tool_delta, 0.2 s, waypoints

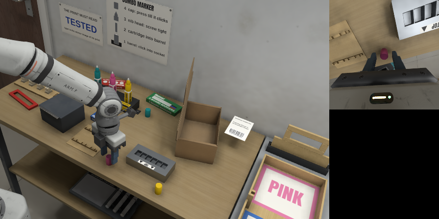R -114 782 710, 0 100 0, 73 0 -68, 42. Base. Camera 819, 6 63 78, 100 -9 0

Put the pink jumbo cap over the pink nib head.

R500500514 B500500500
